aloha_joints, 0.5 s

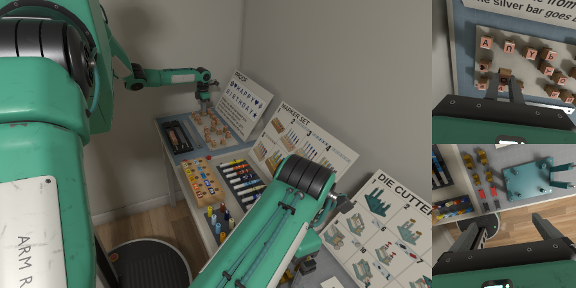R joints -4 60 -5 122 60 -98 31, 405 -423 267, 0 0 -100, 0 -100 0, 110. L joints 20 37 -6 60 37 -83 -10, 553 585 66, 0 1 -100, 5 -100 -1, 19. Torso joints 880. Base. Camera 187 -626 740, 28 76 -59, 94 -34 1
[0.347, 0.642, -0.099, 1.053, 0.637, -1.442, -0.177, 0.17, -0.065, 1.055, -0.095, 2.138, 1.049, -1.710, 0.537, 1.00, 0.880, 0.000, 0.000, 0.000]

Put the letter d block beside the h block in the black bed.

[0.043, 0.777, -0.117, 1.439, 0.788, -1.443, -0.564, 0.00, -0.065, 1.055, -0.095, 2.137, 1.049, -1.710, 0.537, 1.00, 0.880, 0.000, 0.000, 0.000]
